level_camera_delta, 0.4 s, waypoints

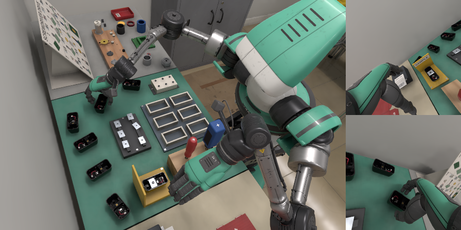R -209 761 608, -2 100 0, -99 -2 12, 54, tips 15 12 124, 24 81 125, 7 81 125, -10 40 67, -21 39 60. L 116 581 225, 0 100 -1, 89 0 45, 96, tips 15 12 123, 21 -106 124, 4 -106 125, -13 -107 122, -28 -104 102. Base. Camera 1584, 9 80 59, 99 -11 0

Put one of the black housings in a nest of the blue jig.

R500502500500500500491t500505500i500495500m500495500r500500500l500499500 L500500500 B500500500
